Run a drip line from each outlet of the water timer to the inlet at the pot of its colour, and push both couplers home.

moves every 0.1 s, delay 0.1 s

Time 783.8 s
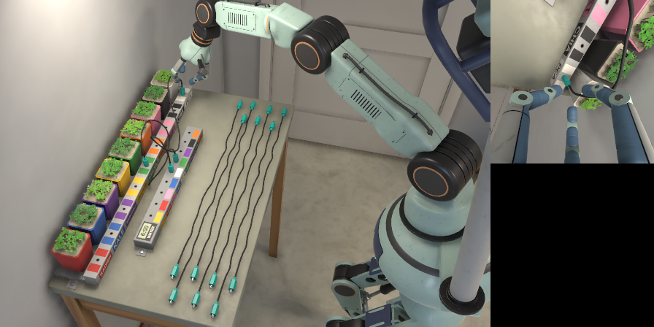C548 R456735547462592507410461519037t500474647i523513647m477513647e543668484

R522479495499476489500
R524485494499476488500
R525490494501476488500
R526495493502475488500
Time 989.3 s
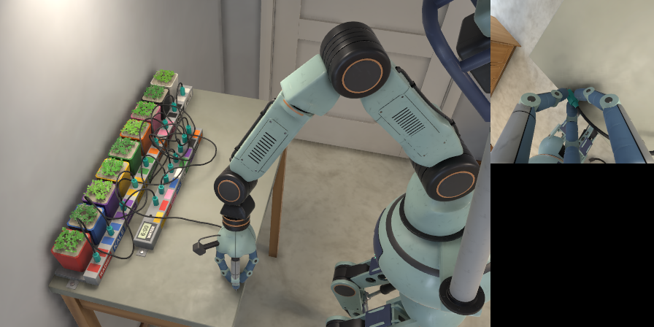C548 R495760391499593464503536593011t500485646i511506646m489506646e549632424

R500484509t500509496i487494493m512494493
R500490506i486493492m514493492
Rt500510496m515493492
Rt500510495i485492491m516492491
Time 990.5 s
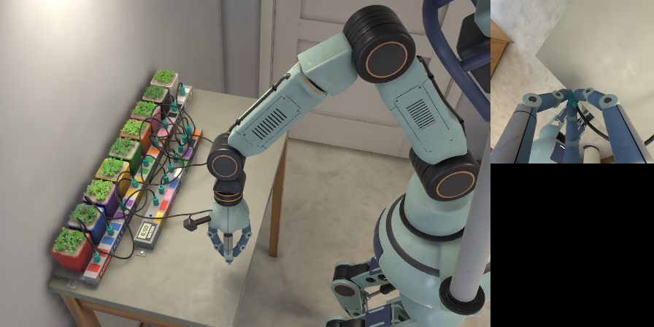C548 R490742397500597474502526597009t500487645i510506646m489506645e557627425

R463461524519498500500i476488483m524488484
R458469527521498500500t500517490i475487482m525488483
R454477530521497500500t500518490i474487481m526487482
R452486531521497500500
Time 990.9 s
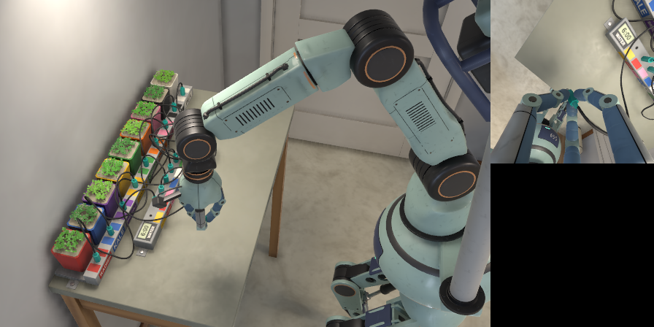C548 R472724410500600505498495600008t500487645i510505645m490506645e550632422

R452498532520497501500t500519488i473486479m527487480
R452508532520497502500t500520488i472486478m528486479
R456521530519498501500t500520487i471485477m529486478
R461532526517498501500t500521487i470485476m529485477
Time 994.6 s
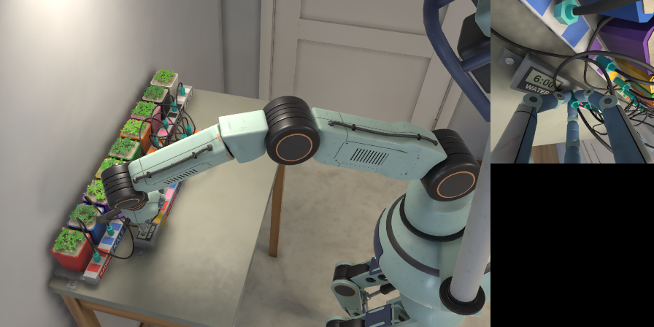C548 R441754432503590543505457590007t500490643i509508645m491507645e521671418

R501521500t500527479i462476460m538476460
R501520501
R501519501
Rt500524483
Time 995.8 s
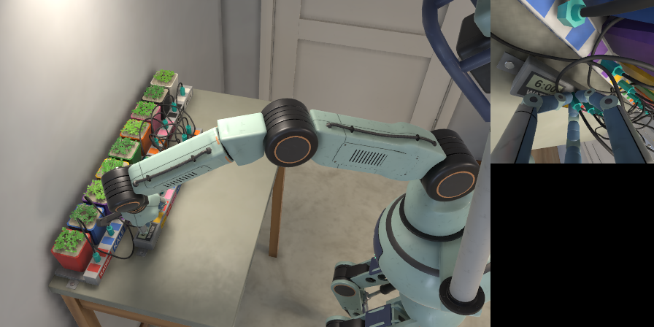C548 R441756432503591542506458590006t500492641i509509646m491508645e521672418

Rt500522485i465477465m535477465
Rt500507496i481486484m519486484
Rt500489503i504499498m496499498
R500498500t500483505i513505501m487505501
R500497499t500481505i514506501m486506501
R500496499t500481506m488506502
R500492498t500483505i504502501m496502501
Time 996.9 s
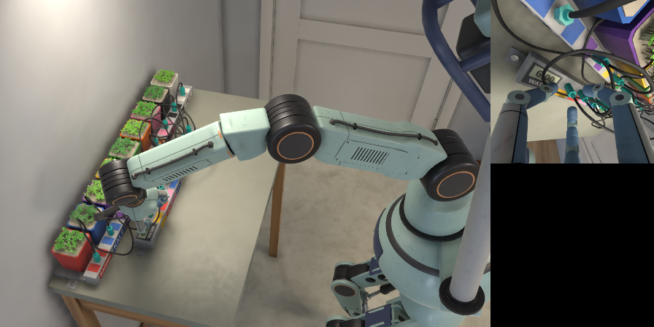C548 R441745431503591542506457590043t500465649i523513647m477513647e523666418

R501448501t500508498m501500500
R506447504
R513451507
R525459512t500501500
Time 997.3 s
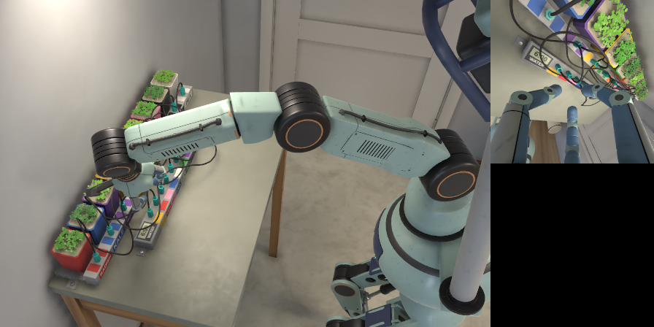C548 R443723432503591542506458590037t500473647i523513646m478513647e528657419

R537468516
R546479519
R550488520
R550493520
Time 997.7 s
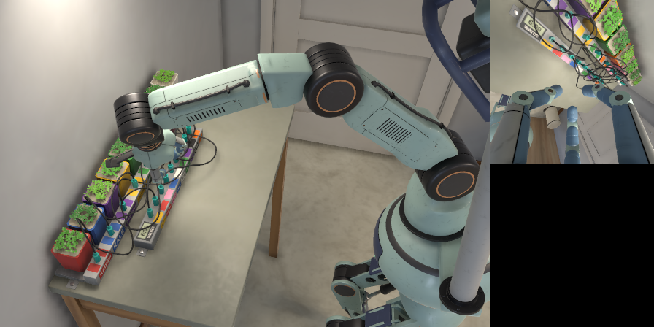C548 R459711439503590543506457590037t500474647i523513646m478513647e545636424

R551494521
R551494521
R550494520
R548494519
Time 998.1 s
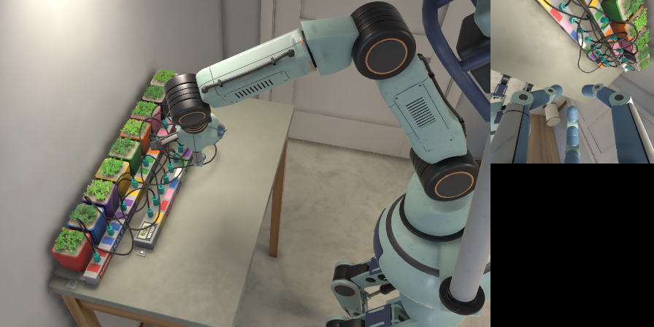C548 R481708449503590542506457590036t500474647i523513646m478513647e564623429

R544494518500500499500
R534496514
R523497510
R511499505
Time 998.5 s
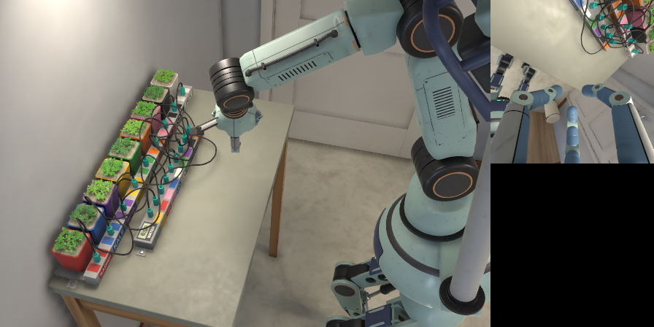C548 R498706455503591542505457590036t500474647i523513646m478513647e578617431

R503500501
hold
hold
R490503499500498500500t500505500i496498500m504497500
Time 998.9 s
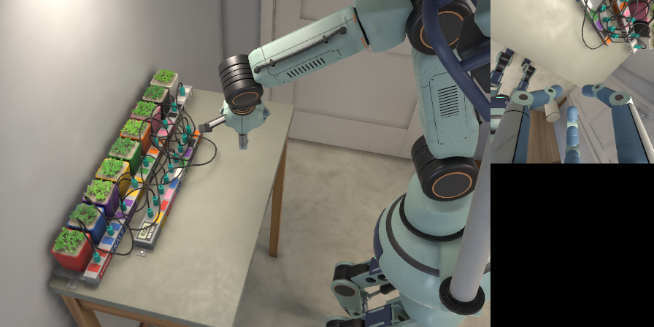C548 R500706456504590542505457590036t500474647i523513646m478513647e578616431

R478508497500495500500
R466513495499492500500t500501500i499499500m502499500
R458516495499490500500t500501499i498499499m502499499
R453517494499489500500t500501500i499500500m501500500
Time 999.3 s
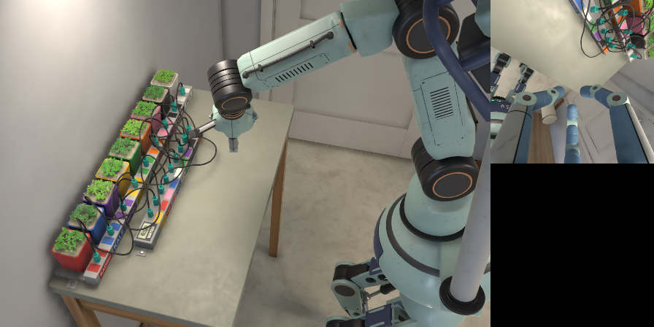C548 R489710455500591542498458591029t500477647i520511646m481511647e568621430

R452518494500489501500t500502500i499499500m502499500
R451518494500489501500m501499500
R451518494499489501500
R452519494499489501500m499500500
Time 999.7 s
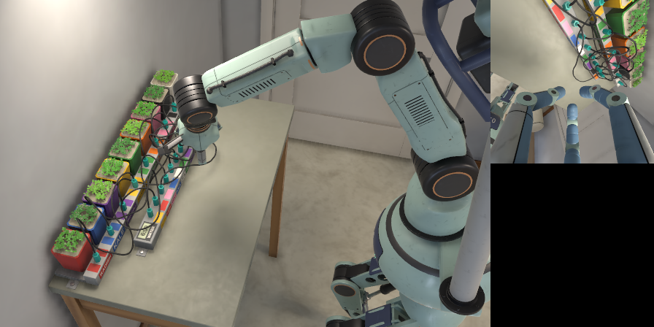C548 R468718452494591541483459589026t500479646i519510646m482510646e551631429

R455519495499490501500
R463520498500492501500
R472520501500495501500
R481519502
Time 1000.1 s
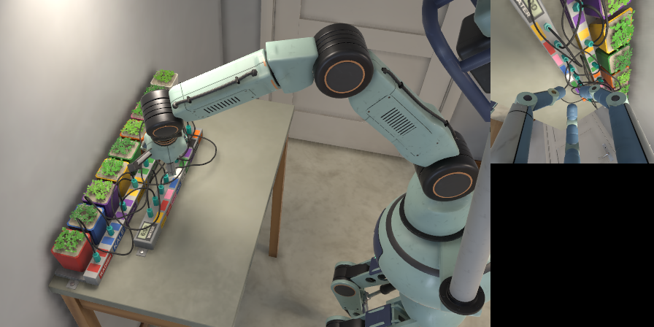C548 R452725450489591539473460587026t500479646i519510646m482510647e541639429

R487516502
R494509502
R498503501
R500500500
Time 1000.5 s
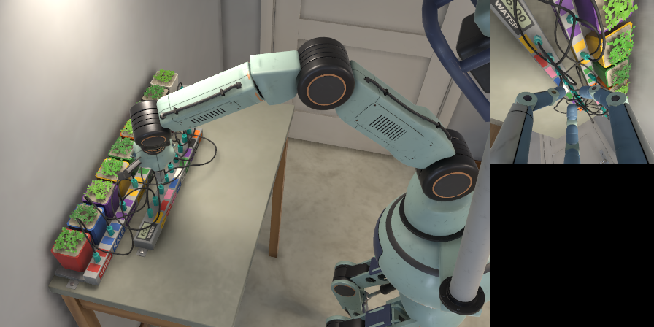C548 R446732451488591539471460587027t500479646i519510646m481510647e536645429

hold
hold
R500508500
R500517500
R500521500500500501500
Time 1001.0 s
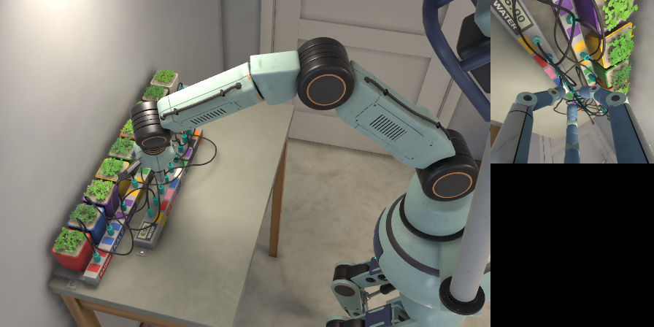C548 R446733451487591539471459587027t500479646i519510646m481510647e535646429

R501521500500500502500
R502521500501500504500
R502520499501500504500
R501518499500500503500
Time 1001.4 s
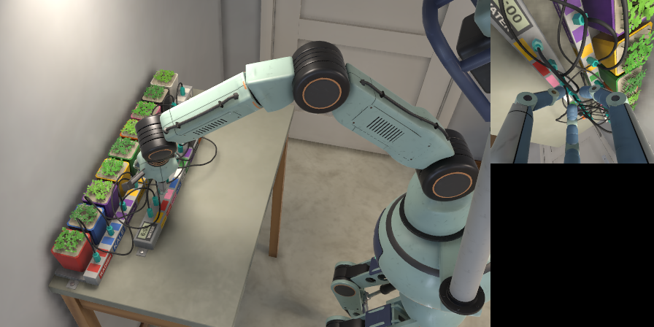C548 R446742451485591539473458587027t500479646i519510646m481511647e534647429

R500517499500500503500m501499500
R500514500
R501513500m502499500
R500512500i499500501m502498500
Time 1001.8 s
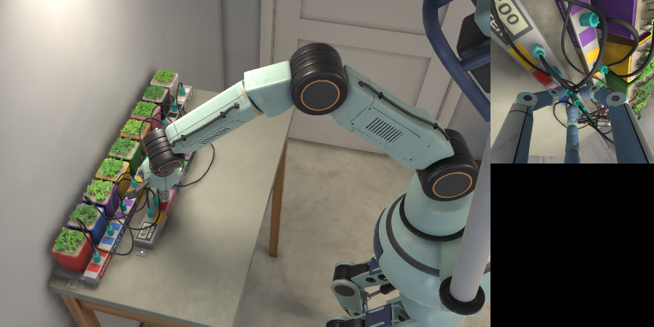C548 R446750451481590540475456586027t500479646i518511646m481512647e533649429

R500511500
R500508500i500500501
Rm501497499
hold
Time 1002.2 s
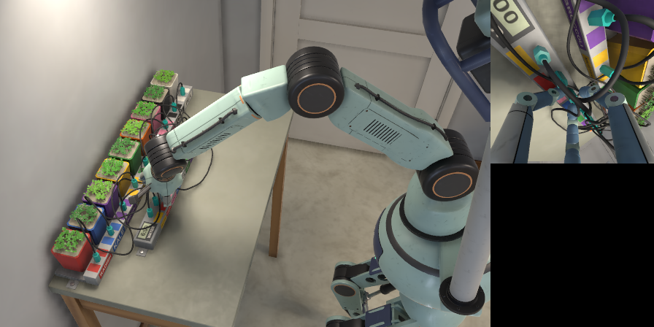C548 R446753451481590540475457586025t500480646i518511647m482510647e532650429

hold
Rt500498501
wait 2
Rt500509500i495497499m504498500
hold
Rt500505500i495497500m504498500
Rt500498499i496497500m505498500
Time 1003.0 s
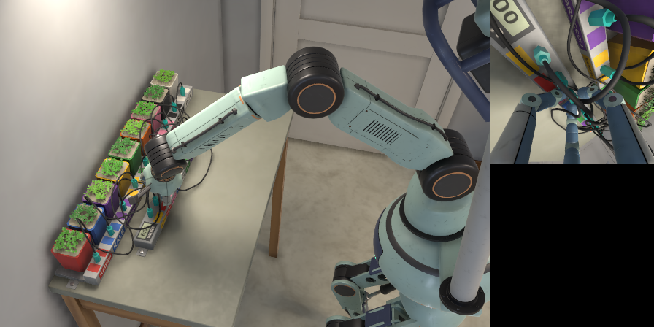C548 R446753451481590540474457586017t500485647i514509647m485508647e532650429

Ri501500500m505498500
Rt500501499i498499499m503498499
Rt500514494i485491491m513492491
Rt500521490i476486484m521488484
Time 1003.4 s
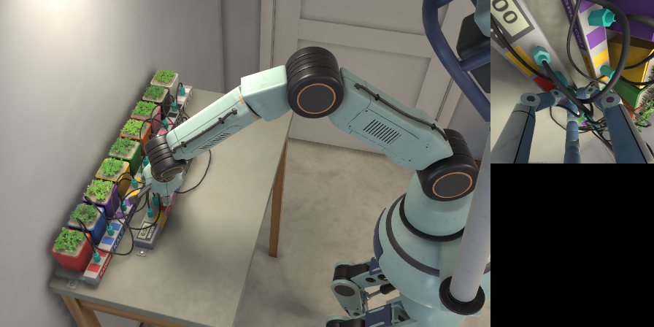C548 R446753451481590540475457586014t500484646i513508647m489507647e532650429

Rm519489487
R500498500t500521488i474485481m522488484
R500497501t500524485i471482476m525486479
R500496501t500527482i467481471m529484474
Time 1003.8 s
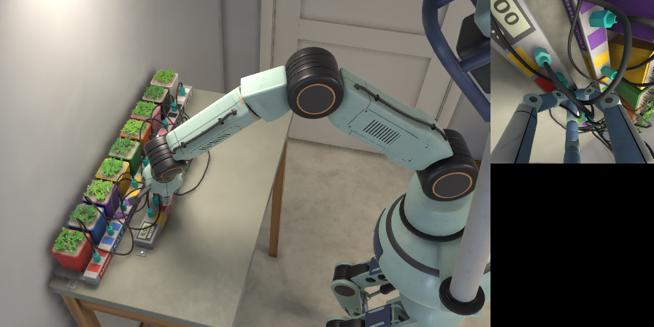C548 R446754451481590539474457587009t500487646i511507646m491504644e532650429

Rt500530479i465479466m532482470
Rt500533476i462478461m535481465
Rt500534475i461477459m536481463
hold
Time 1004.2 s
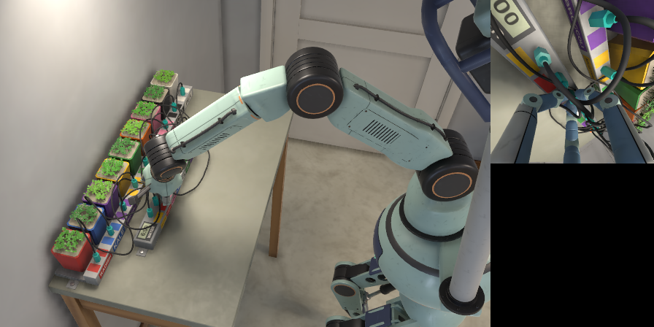C548 R446754451481590539474457587007t500487645i510507646m491504644e532650429

hold
R500499501500499499500
R499502501500499497500
R499505501500500496500
R498508501500500496500
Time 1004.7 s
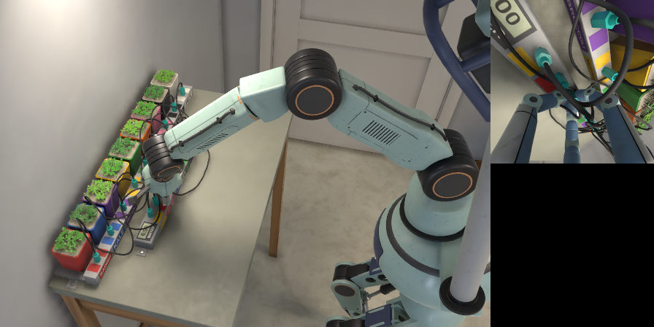C548 R446754451484591538472458587007t500488645i510508646m491504644e531652429

R499511501500500497500
R499514502
R499514502500500498500
hold
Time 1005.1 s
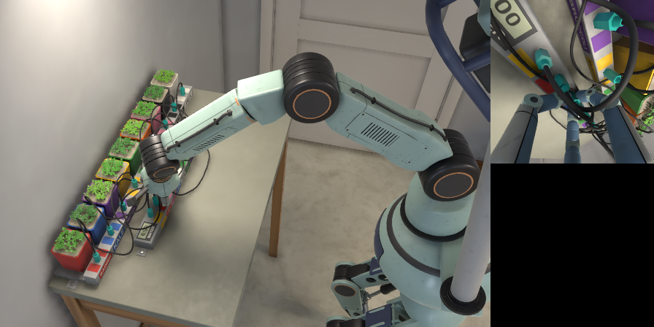C548 R446755451486591538471459587007t500490644i510509645m491506644e529654429

R499508502
R499504502
R499501502
R499499502
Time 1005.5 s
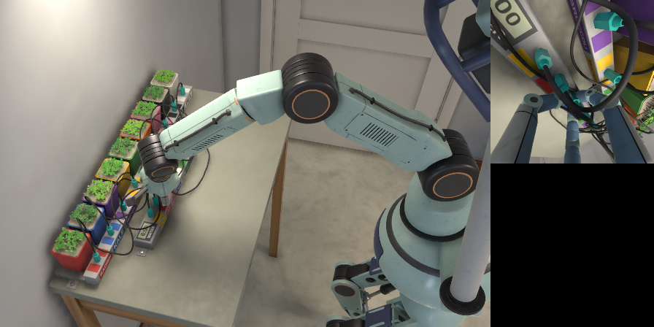C548 R446754451487592538471460587007t500490644i510509646m491506644e530654429

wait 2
Rt500531477i462476460m536479464
R500501501t500523485i470480473m528484476
R500500501t500505496i490492492m508495494
R500499501t500491502i507501500m492505502
R500498501t500490502i509503501m490506503
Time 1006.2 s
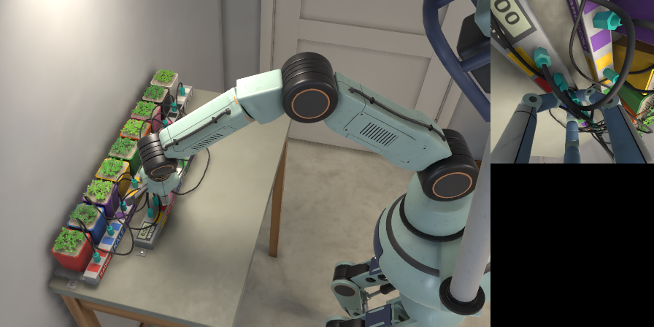C548 R446754451487592538471460587009t500487645i511508646m490505644e530653429

R500496500t500490502i509504501m489507503
R499491500t500495501m494504501
R499485500t500499500i502501500m498501500
R499479500t500501500m501500500
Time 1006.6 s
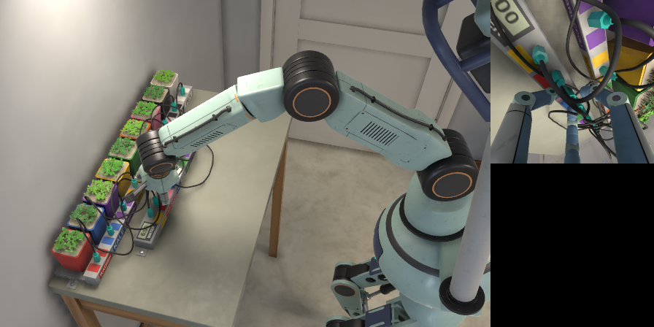C548 R446751451487592538471460587031t500477647i520511646m480512647e530653429

R499474500i499499500m501499500
R499469500t500501500
R499466500
R499462500
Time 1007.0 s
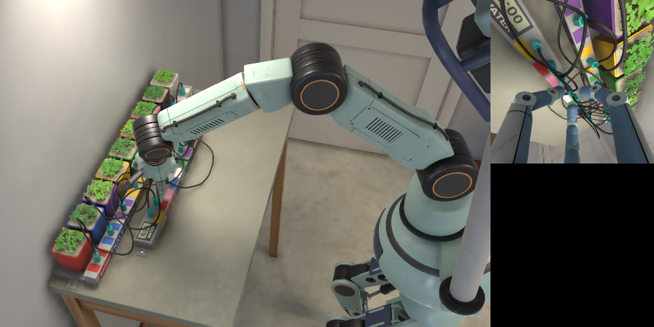C548 R445739451487592538471460587029t500478647i519511646m481511647e533648429

R500459501
R503455501
R508453503
R521459511
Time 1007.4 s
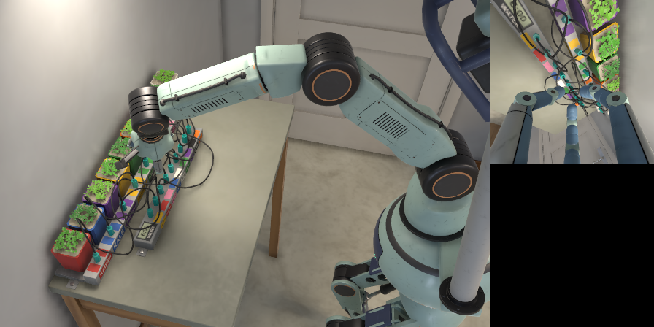C548 R447718452487592538471460587028t500478647i519511646m481511647e540641429

R536471519
R544483523
R547491524
R547495525
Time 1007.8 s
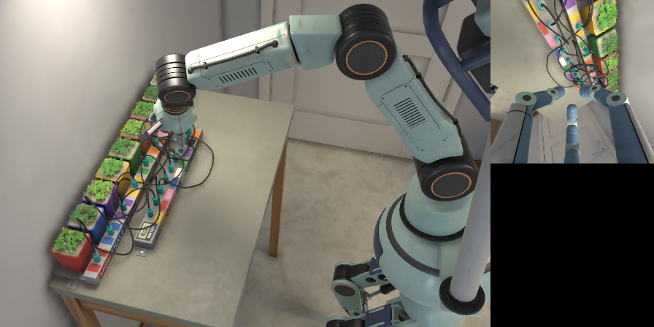C548 R462709460487591538471460587028t500478647i519511646m481511647e552630432

R546495525
R545494524
R542494522
R532496517
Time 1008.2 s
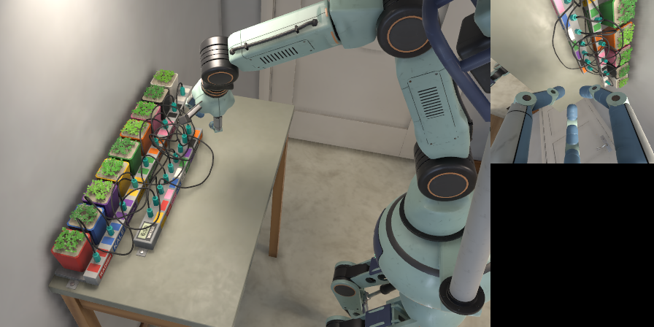C548 R481707470487591538471459587028t500478647i519511646m481511647e569620434

R521498511
R510499505
hold
hold
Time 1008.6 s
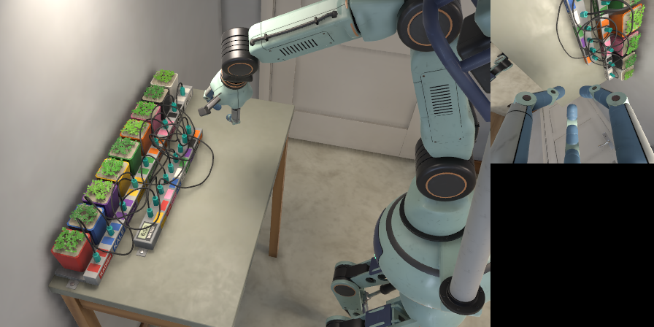C548 R489706474487591538471460587028t500478647i519511646m481511647e577617434

hold
hold
hold
hold
